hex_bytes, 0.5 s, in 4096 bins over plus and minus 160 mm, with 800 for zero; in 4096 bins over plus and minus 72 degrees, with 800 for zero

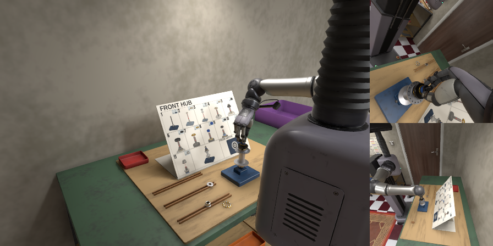R 215 378 782, 0 100 1, -67 1 -74, 10, tips 11 27 104, 20 50 105, 5 49 104, -8 36 47. Base. Camera 549, 0 37 93, 100 1 0

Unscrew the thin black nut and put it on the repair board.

7FE8048007FD800175FFF800800800800800800800800800800800800800800800
